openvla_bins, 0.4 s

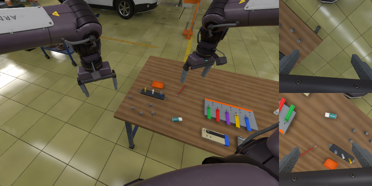R 257 -75 567, 0 66 75, -94 25 -22, 110. L -163 -13 510, 0 66 75, -94 25 -22, 110. Camera 689, 0 -66 -75

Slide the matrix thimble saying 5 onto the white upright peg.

132 152 131 140 127 129 162 128 128 128 128 128 128 255
